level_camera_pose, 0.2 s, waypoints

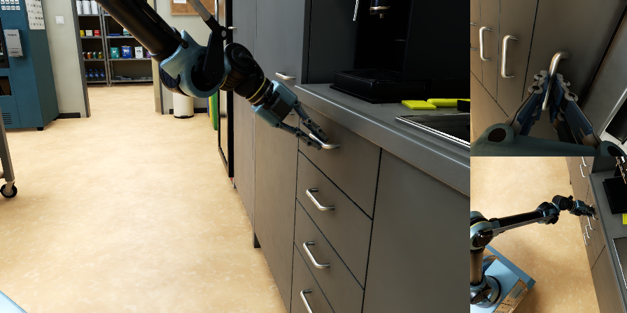R 181 241 849, 76 64 12, 63 -77 11, 11. Camera 318, 0 32 95, 100 1 0
R545560462576564512563423511011

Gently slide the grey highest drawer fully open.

R544560462576564512563423511000
